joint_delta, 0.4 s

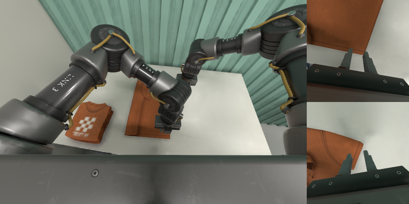R joints 99 19 -125 93 -55 -2 -12, 578 -186 58, 16 -1 -99, -7 -100 0, 33. L joints 91 -16 -110 110 -69 -3 31, 301 -62 57, -5 1 -100, -8 -100 0, 30. Torso joints 740. Base. Head 0 58. Camera 119 -1 621, 53 0 -85, 0 -100 0

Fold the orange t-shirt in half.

R452491526453492477470500 L455484486460492472479500 T502 B500500500
